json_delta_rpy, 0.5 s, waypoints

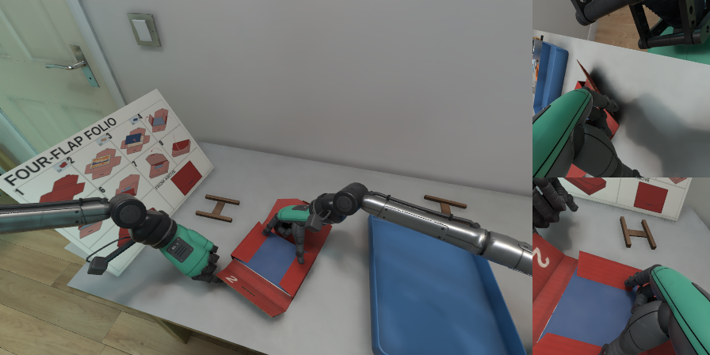R 441 -9 785, -29 18 -94, 61 79 -4, 71, tips 17 -11 123, 15 106 123, 6 44 74, -10 40 66, -19 35 61. L 376 173 798, 42 -8 -90, 57 80 19, 67, tips 15 9 124, 15 -103 125, 6 -43 74, -10 -40 66, -19 -34 61. Base. Head 4 38. Camera 132 6 1318, 72 6 -70, 7 -100 -1

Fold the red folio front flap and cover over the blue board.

{"right": {"position": {"x": -1.2, "y": -0.6, "z": -3.9}, "rotation": {"roll": 0.1, "pitch": 0.1, "yaw": -0.1}, "grip": 0.72, "thumb": {"thumb_x": -1.1, "thumb_y": 0.2, "thumb_z": 0.0}, "index": {"index_x": -0.9, "index_y": -1.8, "index_z": -0.1}, "middle": {"middle_x": 0.0, "middle_y": 0.0, "middle_z": 0.1}, "ring": {"ring_x": -0.1, "ring_y": 0.1, "ring_z": 0.0}, "little": {"little_x": 0.6, "little_y": 0.0, "little_z": 0.0}}, "left": {"position": {"x": 44.3, "y": -23.7, "z": 21.3}, "rotation": {"roll": -2.6, "pitch": 3.4, "yaw": 4.2}, "thumb": {"thumb_x": -0.2, "thumb_y": -0.3, "thumb_z": 0.0}, "index": {"index_x": -0.2, "index_y": -0.1, "index_z": 0.0}, "middle": {"middle_x": 0.0, "middle_y": 0.0, "middle_z": 0.1}, "ring": {"ring_x": -0.1, "ring_y": 0.1, "ring_z": -0.7}, "little": {"little_x": 0.4, "little_y": 0.0, "little_z": 0.1}}, "base": {"forward": -0.1, "left": -0.1, "turn_left": 0.0}}
